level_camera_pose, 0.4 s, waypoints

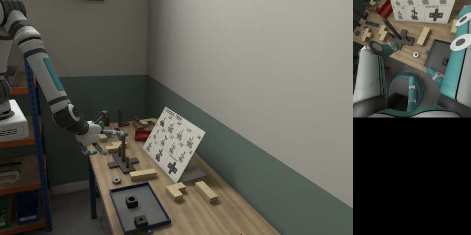R -285 531 1035, 31 71 63, -7 68 -73, 83, tips 0 -56 147, 112 -36 129, 27 38 147, -27 38 147, -112 -36 129. Base. Camera 797, 2 35 93, 100 -7 0
R429633509531571563493568427083t500500500i500500500m500500500r500500500l500500500 B500500500

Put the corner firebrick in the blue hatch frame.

R426643508513588546458546422069t500513500i500499500m497496500r503496500l500499500
